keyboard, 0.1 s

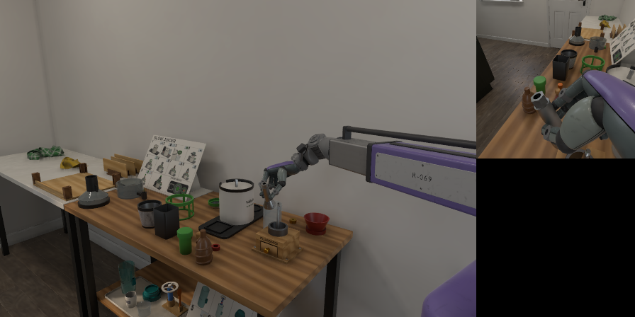R 90 371 996, -38 79 -47, -79 -2 61, 15, tips 15 31 122, 23 60 122, 5 61 123, -8 28 64, -17 31 56. Base. Camera 596, 0 25 97, 100 1 0

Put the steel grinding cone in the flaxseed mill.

> d6 r3 w6 k3 e2 j3 x14
